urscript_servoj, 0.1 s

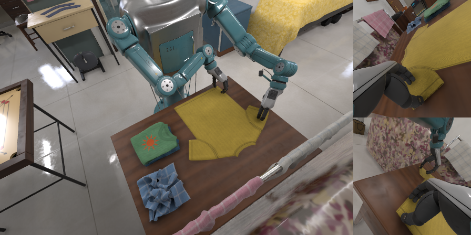R joints 60 -8 -93 102 11 -102 87, 352 136 736, -1 0 -100, 98 20 -1, 42, tips 15 18 124, 21 76 126, 4 75 125. L joints 52 21 -23 72 58 -77 -47, 610 188 736, 0 0 -100, -50 87 0, 44, tips 15 -17 124, 21 -76 125, 4 -76 125. Torso joints 203. Base. Camera 859 -356 1430, -55 21 -81, 51 85 -12
servoj([1.0397, -0.1382, -1.6241, 1.7773, 0.1902, -1.7817, 1.5266]) # right
rq_move(142) # right
set_thumb([0.015, 0.018, 0.124]) # right
set_index([0.021, 0.076, 0.126]) # right
set_middle([0.004, 0.075, 0.125]) # right
servoj([0.9010, 0.3656, -0.3950, 1.2524, 1.0037, -1.3397, -0.8142]) # left
rq_move(139) # left
set_thumb([0.015, -0.017, 0.124]) # left
set_index([0.021, -0.076, 0.125]) # left
set_middle([0.004, -0.076, 0.125]) # left
set_torso([0.203])
set_base([0.000, 0.000, 0.0000])

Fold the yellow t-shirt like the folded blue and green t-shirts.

servoj([1.0346, -0.1371, -1.6289, 1.7658, 0.1858, -1.7697, 1.5275]) # right
rq_move(141) # right
set_index([0.021, 0.075, 0.125]) # right
servoj([0.9001, 0.3610, -0.3968, 1.2345, 1.0031, -1.3295, -0.8258]) # left
rq_move(138) # left
set_middle([0.003, -0.076, 0.125]) # left
